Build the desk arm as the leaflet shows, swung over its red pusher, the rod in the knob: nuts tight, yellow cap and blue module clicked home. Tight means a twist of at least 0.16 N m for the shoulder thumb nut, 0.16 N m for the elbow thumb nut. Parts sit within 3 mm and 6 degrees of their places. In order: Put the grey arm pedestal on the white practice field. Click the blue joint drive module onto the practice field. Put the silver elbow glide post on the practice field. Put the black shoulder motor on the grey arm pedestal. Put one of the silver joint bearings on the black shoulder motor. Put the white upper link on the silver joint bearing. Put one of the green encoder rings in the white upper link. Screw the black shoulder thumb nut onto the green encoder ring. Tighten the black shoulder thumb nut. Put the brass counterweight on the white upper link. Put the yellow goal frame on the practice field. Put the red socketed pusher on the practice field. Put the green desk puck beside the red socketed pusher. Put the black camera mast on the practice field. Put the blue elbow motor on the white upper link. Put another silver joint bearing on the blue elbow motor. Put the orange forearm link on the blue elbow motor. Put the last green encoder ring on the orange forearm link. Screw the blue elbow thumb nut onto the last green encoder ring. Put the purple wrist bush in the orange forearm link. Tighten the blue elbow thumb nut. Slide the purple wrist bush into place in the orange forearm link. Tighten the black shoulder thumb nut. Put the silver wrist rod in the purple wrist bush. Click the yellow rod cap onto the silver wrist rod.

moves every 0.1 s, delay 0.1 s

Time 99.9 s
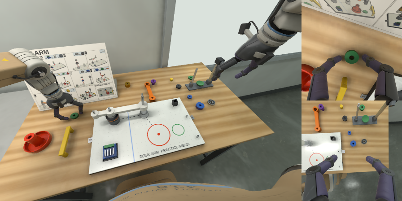C549 R571560327496596529599500514074t500454646i500545647e617494276 L402620329500600500584500554052t500534646i500466646e400529278 E487549

L500500498
L500499498t500495500i500505500
L500498498500500499500
hold
Lt500495500i500505500
Lt500495500i500505500
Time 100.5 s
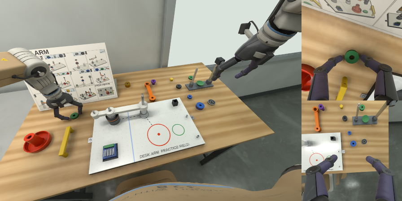C549 R571560327496596529599500514074t500454646i500545647e618494276 L402620329500600500584500554044t500530646i500470646e400529277 E487549

Lt500495500
Lt500495500i500504500
L500497498t500498500i500501500
L500487498t500497499i500505499
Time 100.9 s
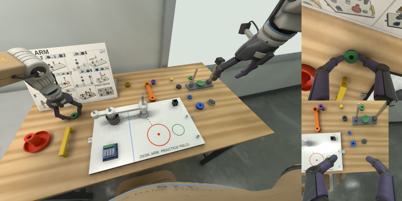C549 R571560327496596529599500514074t500454646i500545647e618494276 L402620329500600500584500554035t500525646i500474646e399529277 E487549

L502473498t500495498i500510497
L510459496t500492497i500514496
L519449493
L531449490t500491498
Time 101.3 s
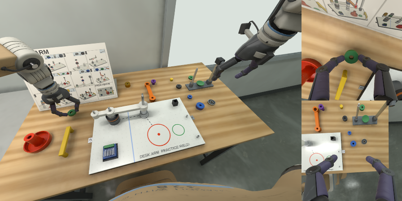C549 R571560327496596529599500514074t500454646i500545647e618494276 L404610328500600500584499553033t500524646i500475646e399522276 E487549

L541452488e514465495
L549460486e520465496
L553467484e524469497
L558474483e527476499
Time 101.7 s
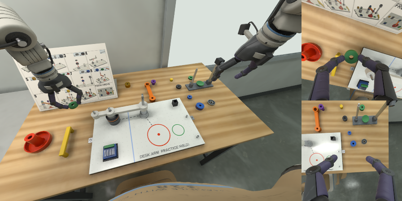C549 R571560327496596529599500514074t500454646i500545647e618494276 L420592324500600501584499554032t500524646i500475646e403508273 E487549

L559480483e528484502
L558489484e531487503
L554497485e530493505
L540505488
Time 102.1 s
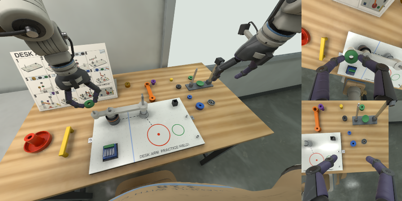C549 R571560327496596529599500514074t500454646i500545647e617494276 L447583317500600500584500554032t500524646i500475646e417499273 E487549

L524510491
L510508495
hold
hold
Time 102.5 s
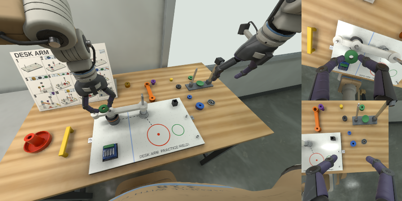C549 R571560327496596529599500514074t500454646i500545647e617494276 L456586314500600500584500554032t500524646i500475646e420500275 E487549

hold
hold
L500499499
hold
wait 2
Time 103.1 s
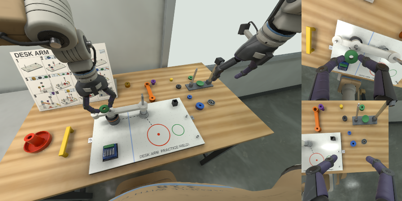C549 R571560327496596529599500514074t500454646i500545647e617494276 L456586314500600500584500554032t500524646i500475646e420501275 E487549

hold
hold
L498499499
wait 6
L501500506
L503501513
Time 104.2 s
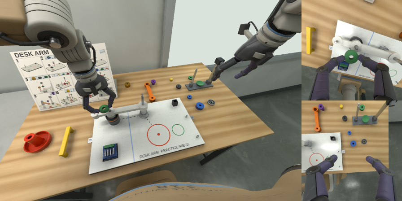C549 R571560327496596529599500514074t500454646i500545647e617494276 L456586315500600500584500554032t500524646i500475646e421501275 E487549

L503506513
L502510507
L500511502
L499510499
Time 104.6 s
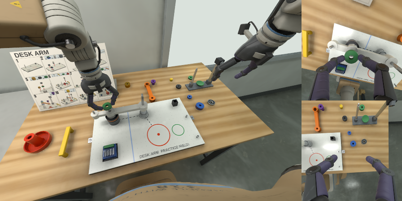C549 R571560327496596529599500514074t500454646i500545647e617494276 L457590319500600499585500553032t500524646i500475646e424504277 E487549

L499509498
L500509498
L500508499
L499506499
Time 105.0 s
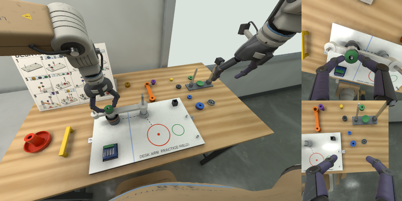C549 R571560327496596529599500514074t500454646i500545647e617494276 L457594319500600500584500554032t500524646i500475646e424506278 E487549

L499503499
hold
hold
hold
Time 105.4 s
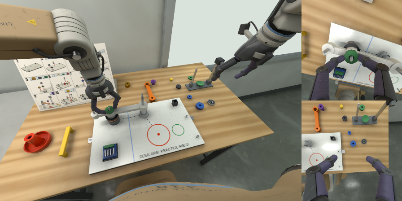C549 R571560327496596529599500514074t500454646i500545647e617494276 L457596320500600500584500554034t500525646i500474646e424507279 E487549

hold
Lt500496499i500506499
Lt500501500i500501500
Lt500502500i500498500
Lt500504500i500496500
Lt500510500i500491500
hold
Lt500506500i500495500
hold
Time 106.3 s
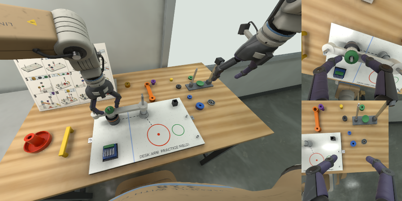C549 R571560327496596529599500514074t500454646i500545647e617494276 L457596320500600500584500554051t500534646i500467646e424507279 E487549

R503503500500502500500 L499492498
R508510503498505500500 L498479498501500500500
R516519507496511500500 L491466494502500501500
R524527511495518500500 L479457488504500502500
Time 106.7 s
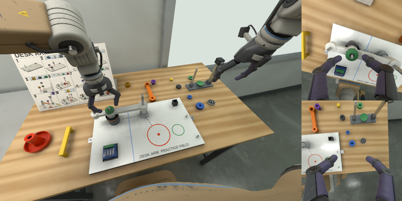C549 R574563328497596527600500509074t500454646i500545647e618495277 L457590319500600501584499553052t500534646i500466646e424505278 E487549

R529533513494522500500t500512500i500488500 L466455481505500503500
R530535513493523500500 L456461475505500504500
R527532512494521500500t500501500i500498500 L448467472506500505500e465470460
R521524509496515500500t500505499i500491499 L445473471506500505500e464474456
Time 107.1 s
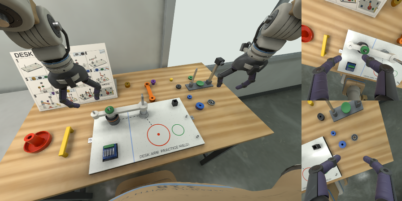C549 R586578334504599517597500477055t500464646i500536647e619502282 L442573312496599509585499553052t500534646i500466646e411493267 E487549

R513514505499508500500t500502500i500497500 L444477469506500505500e462484456
R506505502t500508499i500489498 L441480468506500505500e460493455
Rt500513498i500482496 L441483469506500505500
Rt500500501i500501500 L441485469505500505500
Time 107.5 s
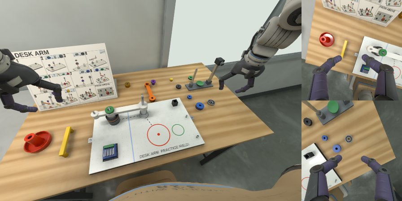C549 R591583336505599514595500468045t500468646i500530646e619506285 L418564301489598519585499553052t500534646i500466646e394486248 E487549

R499499498500500500500t500496501 L448489472504500504500
Rt500493501 L459492478503499503500
R500499499 L475495486
L489498493
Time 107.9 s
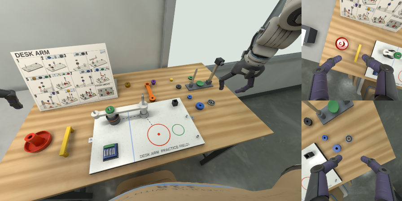C549 R591583336505599514595500467048t500467646i500532646e620506285 L399560291486596526585498553052t500534646i500466646e380490230 E487549

L497499498
L500499499500500501500
hold
hold
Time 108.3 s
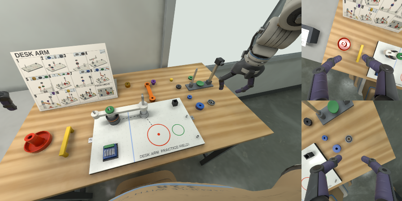C549 R591584336505599514595500468049t500466646i500533646e620506285 L397560290484595526585500553052t500534646i500466646e379491228 E487549

hold
hold
R498498499
L501499499
hold
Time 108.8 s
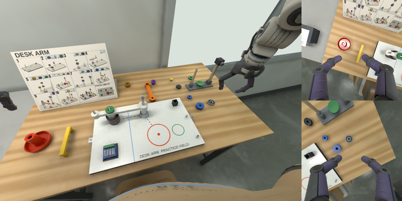C549 R591583336505599514595500467049t500466646i500533646e620506285 L397560291484595525585500553052t500534646i500466646e379490228 E487549

hold
hold
B500500504
B501500516
B503499531
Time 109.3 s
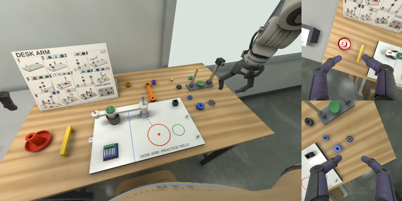C549 R591583336505599514595500468050t500466646i500533646e620506285 L397560291484595525585500553052t500534646i500466646e379490229 E487549

B504499546
B504499559
B505499566
B506499571
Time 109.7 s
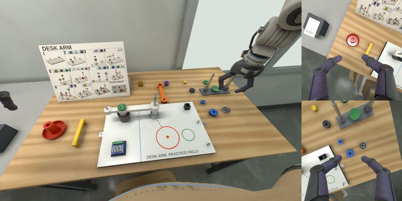C549 R591583336505599514595500468050t500466646i500533646e621506282 L397560291484595525585500553052t500534646i500466646e379490231 E487549

B506499572
B505499566
B504499556
B503500543
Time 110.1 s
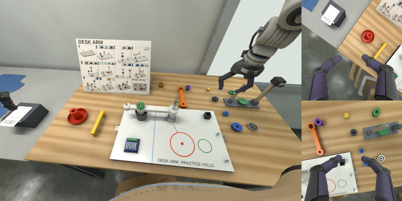C549 R591583336505599514595500468050t500466646i500533646e621505283 L397560290484595526585500553052t500534646i500466646e379490230 E487549

B502500529
hold
hold
hold
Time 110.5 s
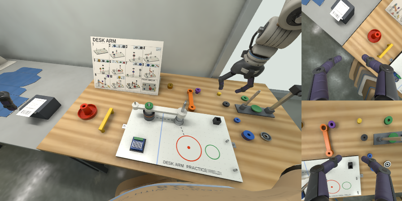C549 R591583336505599514595500467050t500466646i500533646e620506285 L397560290484595526585499553052t500534646i500466646e379490228 E487549

hold
hold
R506506502499503500500
R514515506498508501500
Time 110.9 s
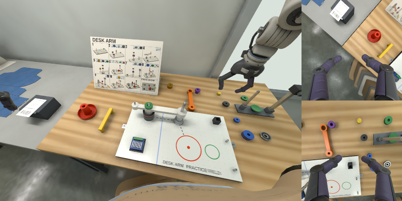C549 R591583336505599514594500467050t500466646i500533646e619506285 L397560291484595525585500553052t500534646i500466646e379490228 E487549

R523525510496515502500
R529532513495520503500
R532536515494523504500
R531534515495523504500
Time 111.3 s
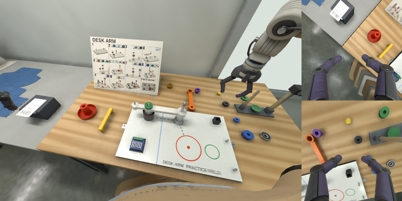C549 R601595341504600506584500446050t500466646i500533646e619511289 L397560291484595526585500553052t500534646i500466646e379490228 E487549

R526528512497518503500
R519519508498511501500
R510510503500505500500
R503502501501502500500
